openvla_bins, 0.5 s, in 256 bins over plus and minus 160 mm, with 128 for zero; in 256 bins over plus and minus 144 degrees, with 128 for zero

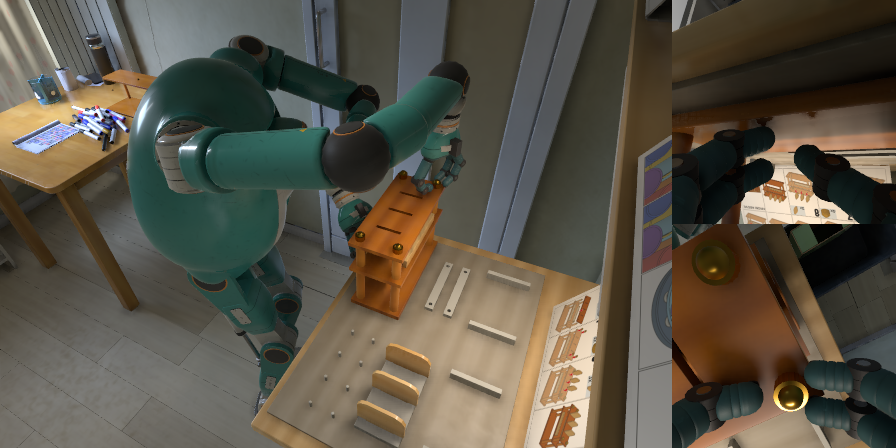R 212 -78 930, 5 74 67, 79 -44 42, 23, tips 0 -20 129, 12 19 131, -12 19 131. L 100 82 977, 47 88 -11, 83 -40 40, 12, tips 0 15 145, 12 -14 147, -12 -14 147. Base. Camera 753, -5 -75 -66

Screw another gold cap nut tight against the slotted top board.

128 128 128 128 130 130 28 128 131 127 128 125 128 128 125 128 128 128 128 128 128 128 29 128 128 128 128 128 128 128 128 128 128 128 128
